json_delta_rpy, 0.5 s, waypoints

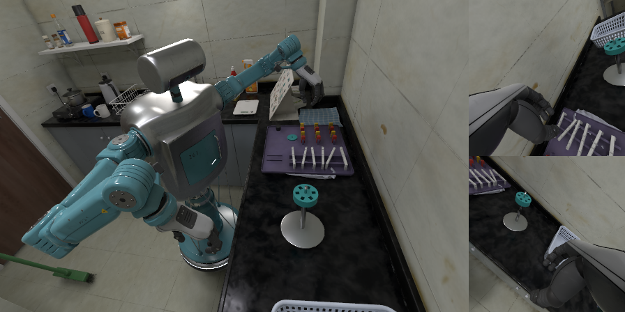R 491 -309 312, -24 -9 -97, 84 47 -26, 52, tips 15 14 124, 21 80 125, 4 80 125. L 442 382 344, 0 0 -100, -100 -2 0, 20, tips 16 -29 124, 23 -64 125, 6 -64 125. Base. Camera 779 -413 766, -56 54 -62, 76 63 -14

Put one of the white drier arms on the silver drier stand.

{"right": {"position": {"x": -1.1, "y": -0.3, "z": 0.5}, "thumb": {"thumb_x": -0.2, "thumb_y": 0.2, "thumb_z": -0.1}, "index": {"index_x": -0.1, "index_y": -0.3, "index_z": -0.3}, "middle": {"middle_x": 0.0, "middle_y": 0.1, "middle_z": 0.0}}, "left": {"position": {"x": -1.2, "y": -0.3, "z": 0.6}, "rotation": {"roll": 0.0, "pitch": -0.2, "yaw": 0.0}, "thumb": {"thumb_x": -0.1, "thumb_y": 0.0, "thumb_z": 0.0}, "index": {"index_x": 0.5, "index_y": -0.2, "index_z": 0.5}, "middle": {"middle_x": 0.0, "middle_y": 0.3, "middle_z": -0.6}}, "base": {"forward": 6.5, "left": 2.7, "turn_left": -1.4}}
